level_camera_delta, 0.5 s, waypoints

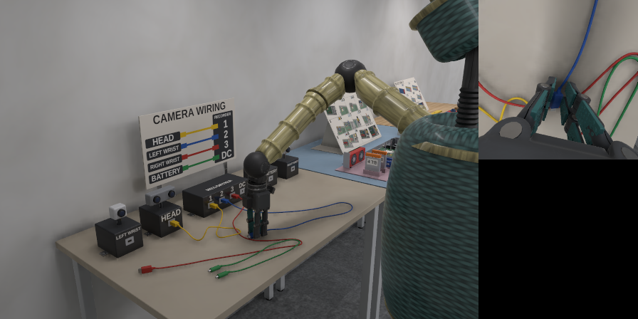R 44 640 1247, 0 100 -1, 50 -1 -87, 20. Base. Camera 1485, -1 30 95, 100 3 0

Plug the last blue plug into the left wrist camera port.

R497508504500500499497 B500500500
